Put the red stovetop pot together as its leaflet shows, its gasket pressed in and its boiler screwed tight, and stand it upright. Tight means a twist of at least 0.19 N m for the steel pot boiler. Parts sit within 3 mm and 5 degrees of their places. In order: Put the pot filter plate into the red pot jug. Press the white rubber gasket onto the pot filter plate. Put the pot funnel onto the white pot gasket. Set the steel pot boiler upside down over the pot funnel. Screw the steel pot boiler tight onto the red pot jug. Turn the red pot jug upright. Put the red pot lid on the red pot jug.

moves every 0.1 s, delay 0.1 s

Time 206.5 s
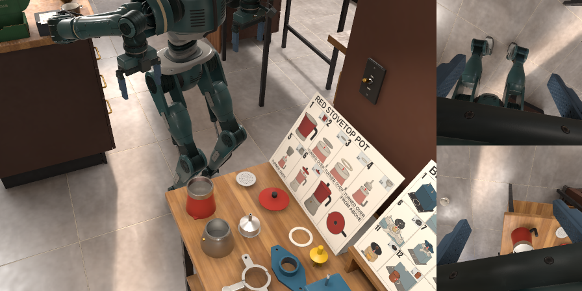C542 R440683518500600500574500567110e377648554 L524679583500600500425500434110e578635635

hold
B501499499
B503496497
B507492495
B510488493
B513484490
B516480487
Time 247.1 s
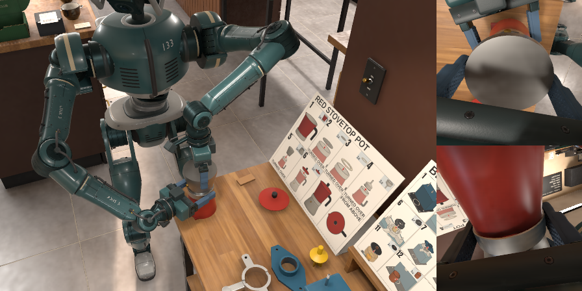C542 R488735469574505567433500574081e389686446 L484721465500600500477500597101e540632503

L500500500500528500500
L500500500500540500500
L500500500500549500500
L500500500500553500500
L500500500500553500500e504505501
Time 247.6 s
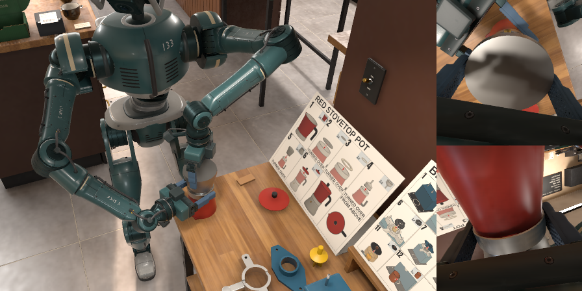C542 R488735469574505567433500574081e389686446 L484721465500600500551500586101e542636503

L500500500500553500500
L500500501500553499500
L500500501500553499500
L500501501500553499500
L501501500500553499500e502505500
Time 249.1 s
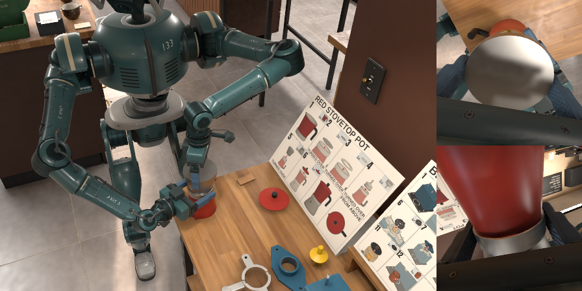C542 R488735469574505567433500574081e389686446 L484721465500600500463500407101e546645503

L500501500500553500500
L500501500500553500500
L501501500500553500500
L501501500500554500500e500501500
L501501500500553500500
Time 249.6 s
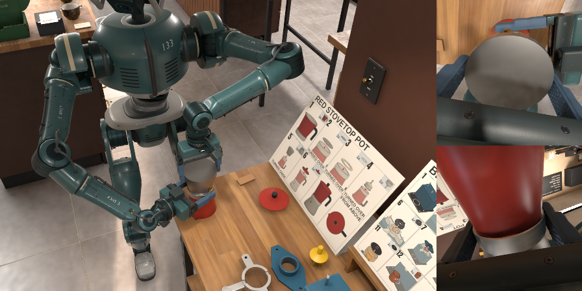C542 R488735469574505567433500574081e389686446 L484721465500600500402500481101e546647503

L500501500500553500500
L500501500500552500500
L501501501500547500500
L501501501500539500500
L501501500500529500500e498499499
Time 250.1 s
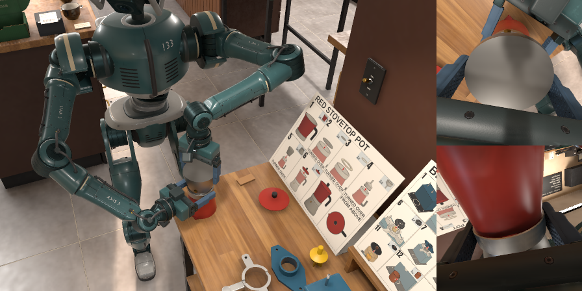C542 R488735469574505567433500574081e389686446 L484721465500600500424500565101e547649504

L500501500500519499510
L500501500500510499500
L500500500
hold
hold
hold
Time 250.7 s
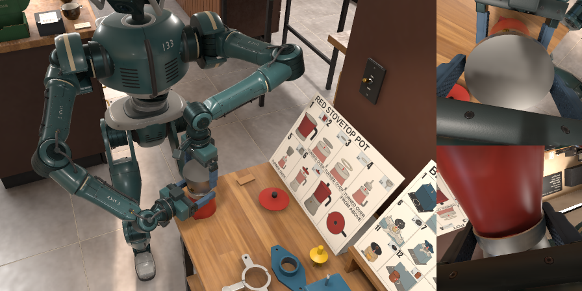C542 R488735469574505567433500574081e389686446 L484721465500600500437500578110e547649503

L500500500500487500500
L500500500500472500500
L500500500500460501500
L500500500500452501500
L500500500500448500500e499495500
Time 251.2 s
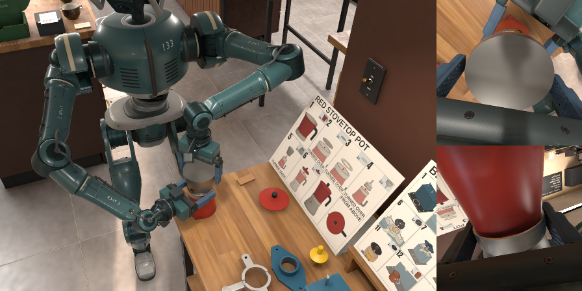C542 R488735469574505567433500574081e389686446 L484721465500600500406500533110e547649503

L500500500500447500500
L500500500500447500500
L500500500500447500500
L500500500500447500500e499495500
L500500500500448500500
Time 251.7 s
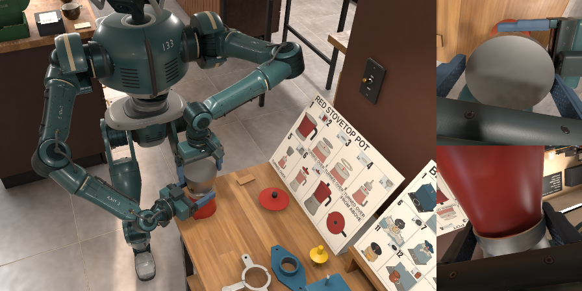C542 R488735469574505567433500574081e389686446 L484721465500600500421500439110e546647503

L500500500499448500500
L500500500499448500500
L500500500500447501500e498494500
L500500500500447501500
L500500500500448500500
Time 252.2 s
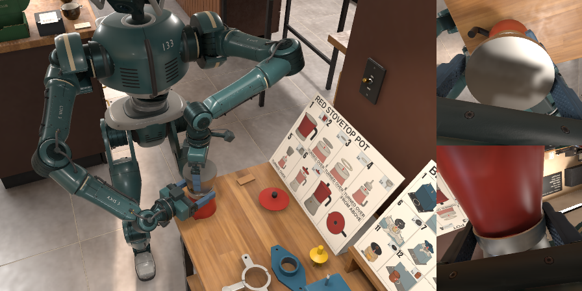C542 R488735469574505567433500574081e389686446 L484721465500600500507500400110e546644503

L500500500500448500500
L500500500500447500500
L500500500500447500500e498493500
L500500500500447500500
L500500500499447500500
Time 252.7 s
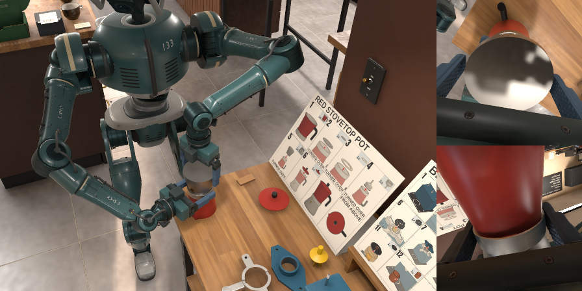C542 R488735469574505567433500574081e389686446 L484721465500600500587500451110e545642503

L500500500499447500500
L500500500500448500500e497493500
L500500500500448501500
L500499499500448501500
L500500500500447500500
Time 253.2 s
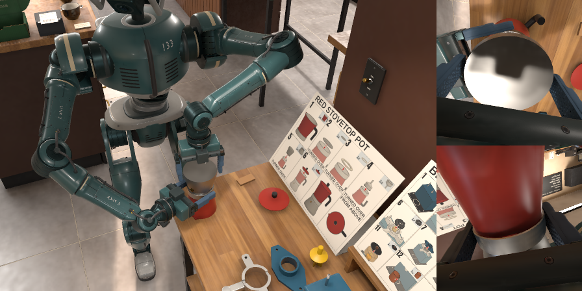C542 R488735469574505567433500574081e389686446 L484721465500600500589500545110e544639503

L500500500500447500500e495491499
L499500500500448500500
L500500500500449500500
L500500500500453500500
L500500500500461500500
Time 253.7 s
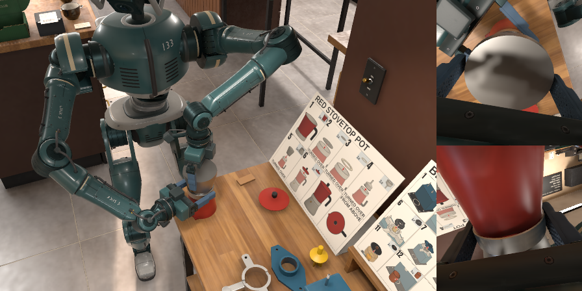C542 R488735469574505567433500574081e389686446 L484721465500600500515500599110e541635503

L500500500500472500500
L500500500500481500500
L500500500500490501500
hold
L500500500500500500500
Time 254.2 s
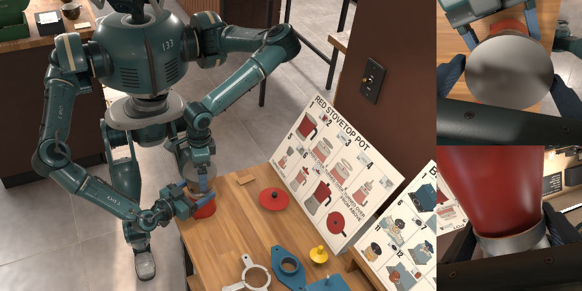C542 R488735469574505567433500574081e389686446 L484721465500600500483500599110e541634503

L500500500500501500495
hold
L500500500500500500495
hold
L500500500500500500495
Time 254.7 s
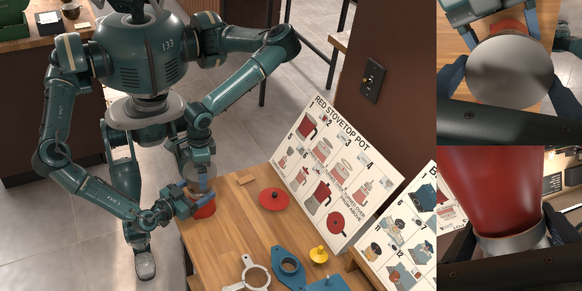C542 R488735469574505567433500574081e389686446 L484721465500600500484500599102e541634503

Le497496500
hold
hold
hold
L500500500500513500500
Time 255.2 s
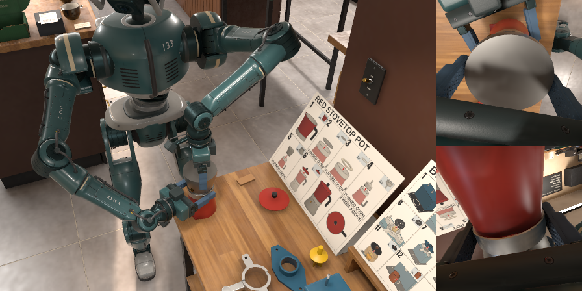C542 R488735469574505567433500574081e389686446 L484721465500600500484500599101e541633503

L500500500500528500500
L500500500500540499500
L500500500500548499500
L500500500500551500500
L500500501500552500500
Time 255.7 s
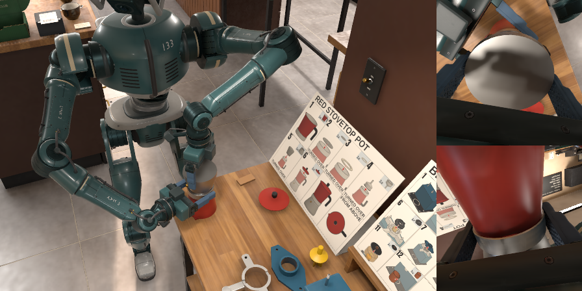C542 R488735469574505567433500574081e389686446 L484721465500600500555500583101e542637503

L500500501500553500500
L500500501500552500500e502504500
L500500501500552500500
L500500501500553499500
L500500501500553499500
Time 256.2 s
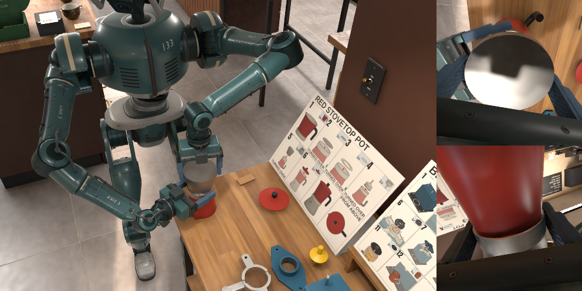C542 R488735469574505567433501574081e389686446 L484721465500600499600500499101e544640503

L501500501501552499500
L501500501501553499500e501503500
L501500501500553499500
L501500501500553499500
L501500500500552499500
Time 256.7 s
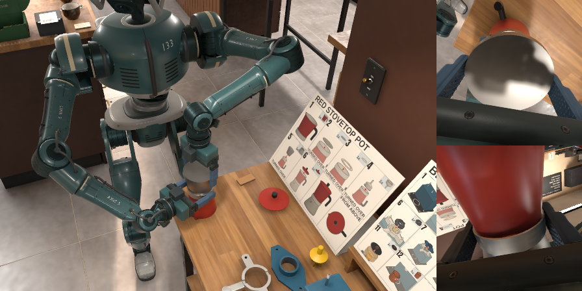C542 R488735469574505567433501574081e389686446 L484722465500600500554500416101e545643503

L501501500500552499500e501503500
L501501500500553499500
L501500500499553500500
L501500500499552500500
L501501500499552500500e500501500
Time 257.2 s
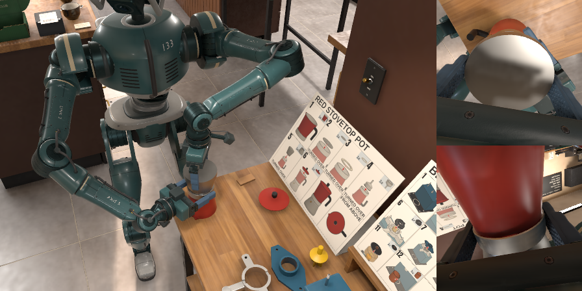C542 R488735469574505567433500574081e389686446 L484722465500600500460500408101e546646503

L501501500500552499500
L501501500500552499500
L501501500500553500500
L501500500500553500500
L501501500500553500500e500501500
